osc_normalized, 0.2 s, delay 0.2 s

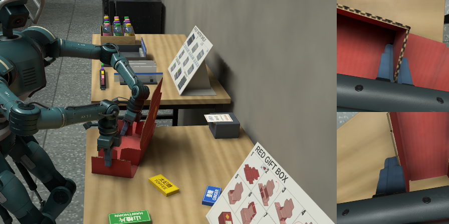R 471 -216 849, -1 -1 -100, 4 100 -1, 0. L 447 134 798, -35 -1 -94, -3 100 0, 2. Base. Camera 841 -1583 1682, -11 91 -41, 99 13 4

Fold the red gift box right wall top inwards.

[0.005, 0.118, 0.112, 0.000, 0.000, 0.000, 1.00, 0.000, 0.000, 0.000, 0.000, 0.000, 0.000, 1.00, 0.000, 0.000, 0.000]
